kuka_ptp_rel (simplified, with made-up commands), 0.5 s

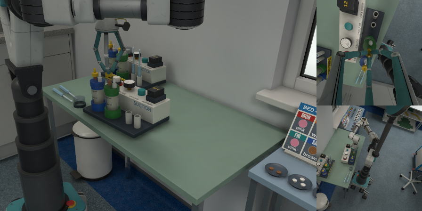R joints 93 48 -86 139 -86 93 96, 271 -118 1005, 0 -1 -100, -100 9 0, 12, tips 0 -11 198, 10 5 199, -13 6 199. Torso joints 381. Base. Camera -241 -1096 1394, 55 72 -44, 80 -59 3

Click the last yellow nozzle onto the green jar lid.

PTP_REL {A1 -0.53, A2 0.19, A3 -0.10, A4 -1.43, A5 0.96, A6 0.00, A7 -1.55}
GRIP(0.0)
